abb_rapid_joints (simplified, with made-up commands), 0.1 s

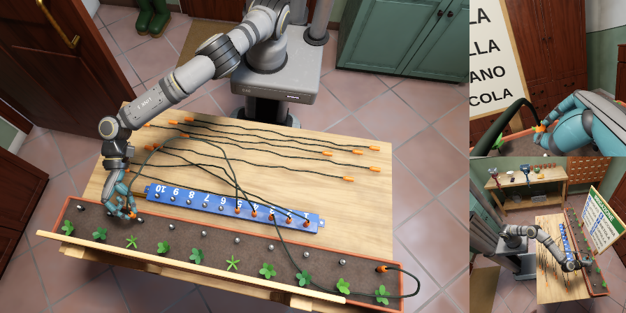R joints 15 68 -45 59 -64 -61 144, 664 -251 164, 48 66 -57, 82 -57 3, 2, tips 13 30 104, 13 50 105, 6 38 53. Torso joints 577. Base. Camera 780 77 892, -40 -12 -91, -20 98 -4
MoveAbsJ [15.2,68.1,-44.5,59.2,-64.0,-61.1,143.9], v10, fine, tool0;
g_MoveTo 1.9;
Set_thumb [13.0,29.6,104.1];
Set_index [13.2,50.3,105.2];
Set_middle [5.6,38.0,52.9];
Set_torso [577.3];
Set_base [0.0,0.0,0.0];

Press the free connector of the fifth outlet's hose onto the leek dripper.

MoveAbsJ [15.2,68.2,-44.5,59.2,-63.9,-61.0,143.6], v10, fine, tool0;
g_MoveTo 0.0;
Set_thumb [13.9,38.8,101.0];
Set_index [14.1,41.2,102.2];
Set_middle [5.6,38.1,52.1];
Set_base [0.0,-0.1,0.0];
